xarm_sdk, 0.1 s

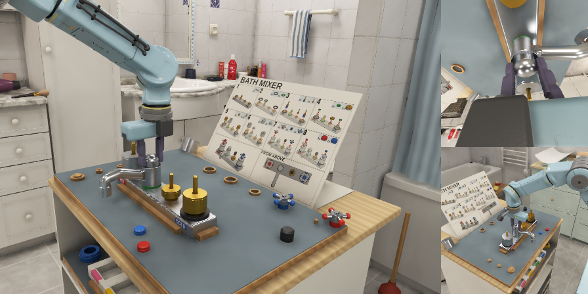R 581 100 914, 0 1 -100, -100 1 0, 33. Base. Camera 188 -541 1179, 64 70 -30, 75 -66 4
arm.set_servo_cartesian([581.0, 100.2, 913.8, -180.0, 0.4, -90.6])
arm.set_gripper_position(384)
base.move(0.0, 0.0, 0.0)

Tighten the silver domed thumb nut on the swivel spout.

arm.set_servo_cartesian([578.2, 92.1, 913.8, -180.0, 0.4, -118.4])
arm.set_gripper_position(3)
base.move(0.1, 0.0, 0.0)
